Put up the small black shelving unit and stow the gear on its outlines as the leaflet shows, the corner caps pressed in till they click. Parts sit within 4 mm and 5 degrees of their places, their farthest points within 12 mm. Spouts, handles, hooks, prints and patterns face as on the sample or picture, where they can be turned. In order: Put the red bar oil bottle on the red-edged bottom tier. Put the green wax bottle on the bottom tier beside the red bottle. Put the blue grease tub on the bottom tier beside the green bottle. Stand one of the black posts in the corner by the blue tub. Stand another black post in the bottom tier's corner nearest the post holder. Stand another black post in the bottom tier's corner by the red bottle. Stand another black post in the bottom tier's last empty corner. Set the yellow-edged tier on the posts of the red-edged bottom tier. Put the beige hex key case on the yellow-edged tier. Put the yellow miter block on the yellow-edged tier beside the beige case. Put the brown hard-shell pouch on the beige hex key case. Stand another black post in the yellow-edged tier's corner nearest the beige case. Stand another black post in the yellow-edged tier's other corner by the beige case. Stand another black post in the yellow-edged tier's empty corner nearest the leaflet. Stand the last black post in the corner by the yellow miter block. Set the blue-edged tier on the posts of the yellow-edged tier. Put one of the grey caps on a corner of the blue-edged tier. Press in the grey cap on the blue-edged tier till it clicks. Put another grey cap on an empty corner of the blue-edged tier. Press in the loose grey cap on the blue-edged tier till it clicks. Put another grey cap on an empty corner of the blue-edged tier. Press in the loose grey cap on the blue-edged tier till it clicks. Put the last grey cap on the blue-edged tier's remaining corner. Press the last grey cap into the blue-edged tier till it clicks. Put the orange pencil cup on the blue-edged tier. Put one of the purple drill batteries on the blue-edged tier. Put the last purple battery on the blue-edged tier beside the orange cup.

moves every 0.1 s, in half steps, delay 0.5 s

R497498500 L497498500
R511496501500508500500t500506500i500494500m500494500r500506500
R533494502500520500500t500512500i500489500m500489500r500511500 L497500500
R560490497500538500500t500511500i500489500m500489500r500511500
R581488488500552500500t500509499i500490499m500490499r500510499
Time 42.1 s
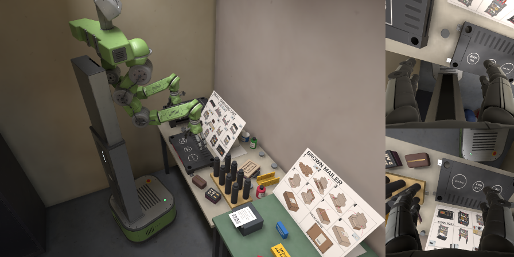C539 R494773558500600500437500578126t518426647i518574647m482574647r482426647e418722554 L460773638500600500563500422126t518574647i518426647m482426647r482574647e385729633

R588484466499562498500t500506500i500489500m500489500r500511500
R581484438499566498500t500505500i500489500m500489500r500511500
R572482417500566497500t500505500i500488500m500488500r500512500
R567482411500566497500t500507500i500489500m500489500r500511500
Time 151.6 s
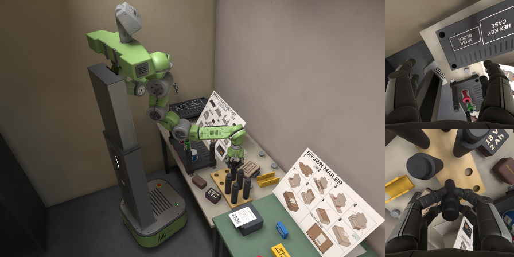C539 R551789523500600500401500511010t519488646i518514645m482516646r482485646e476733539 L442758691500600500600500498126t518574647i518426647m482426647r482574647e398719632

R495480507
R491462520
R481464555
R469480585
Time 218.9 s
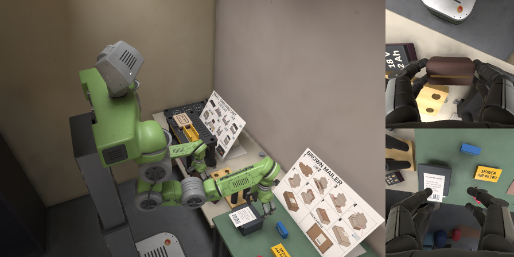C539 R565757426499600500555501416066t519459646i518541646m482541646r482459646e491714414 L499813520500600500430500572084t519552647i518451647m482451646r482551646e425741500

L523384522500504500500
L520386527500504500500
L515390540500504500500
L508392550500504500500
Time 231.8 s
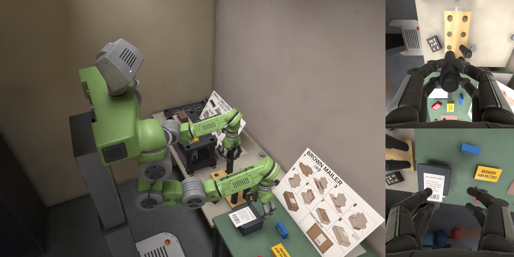C539 R565757426499600500555501416066t519459646i518541646m482541646r482459646e491714414 L540747500501600500592499540011t519514646i518486646m482486646r482515645e465704499

L471478612
L465478612502500499500
L457480608e489492543
L449478605i501511496m501511496r501489496e487494544
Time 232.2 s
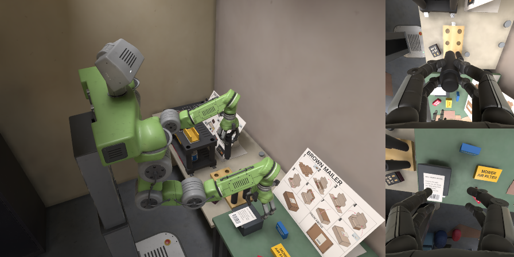C539 R565757426499600500555501416066t519459646i518541646m482541646r482459646e491714414 L538732517500600499592500540011t519514646i518486646m482486646r482515645e465693506

L444478601i501511496m501511496r501489496e485492541
L438478598i501511496m501511496r501489496e482490541
L434480596i501511496m501511496r501489496e479492541
L431480593i501511496m501511496r501489496e480492542
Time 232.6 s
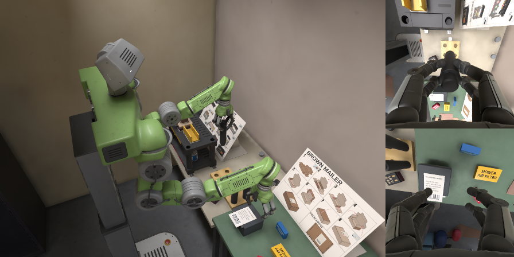C539 R565757426499600500555501416066t519459646i518541646m482541646r482459646e491714414 L533728540500600499592500540011t519514646i518486646m482486646r482515645e463689515

Re503502500 L429480593500500500500i501511496m501511496r501489496e479484541
L427480591t498493497i501511496m501511496r501489496e479484543
L426478590i501511496m501511496r501489496
L422480585i502511496m502511496r502489496
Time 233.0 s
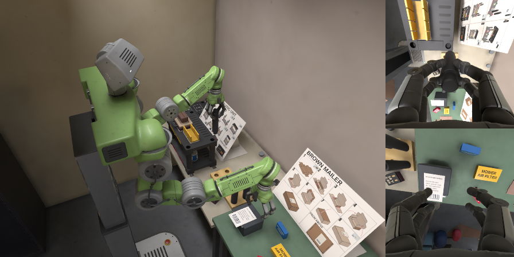C539 R565757426499600500555501416066t519459646i518541646m482541646r482459646e491714414 L522724562501600499592499540011t519514646i518486646m482486646r482515645e459687524

L418478580502502499500i502511496m502511496r502489496
L412478575i502511496m502511496r502490496e472488539
L407478569i502511496m502511496r502490496
L403478565i502511496m502511496r502489496
